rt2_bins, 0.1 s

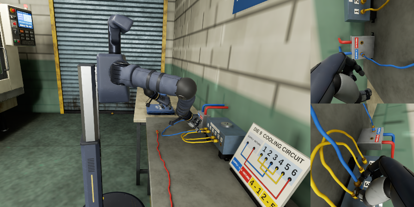R 559 -161 980, 62 -26 -74, 38 93 0, 4, tips 17 33 123, 18 60 124, 6 44 63, -10 42 56, -22 41 51. L 456 193 1025, 42 56 -71, -80 60 -1, 19, tips 15 -23 124, 15 -71 125, 7 -44 74, -10 -41 66, -22 -40 59. Base. Camera -15 -1165 1459, 26 93 -27, 97 -26 3

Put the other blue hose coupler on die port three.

0 138 132 124 128 128 140 255 128 128 128 128 128 128 128 128 128 128 128 128 128 128 128 122 125 128 128 129 135 204 128 128 128 128 128 128 128 128 128 128 128 128 128 128 128 128 128 128
